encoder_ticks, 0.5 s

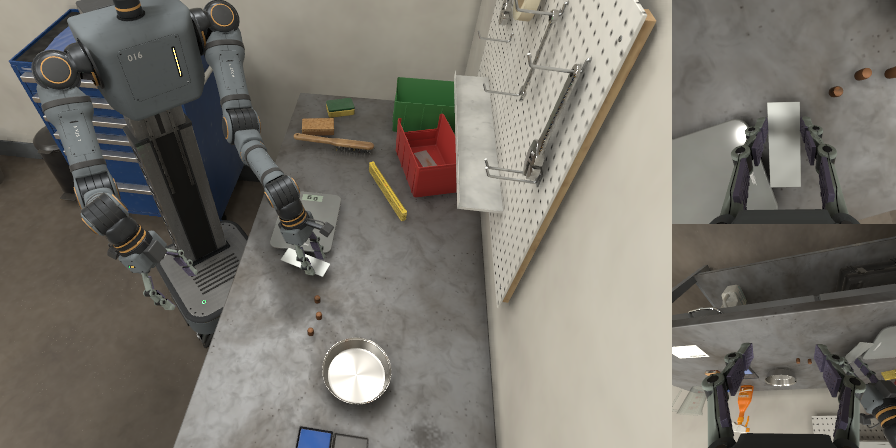R joints 38 10 89 25 -105 -28, 634 -216 150, 36 26 -90, -57 82 1, 81. L joints 47 -17 54 -22 -87 37, 682 102 44, 28 14 -95, 47 -89 0, 44. Torso joints 777. Camera 1287 -268 1003, -53 39 -76, 59 81 0
2477,2161,3066,2334,856,1728,81,2583,1858,2659,1792,1059,2468,44,777

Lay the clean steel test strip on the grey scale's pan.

2476,2161,3066,2334,857,1728,80,2582,1857,2673,1790,1043,2464,30,777
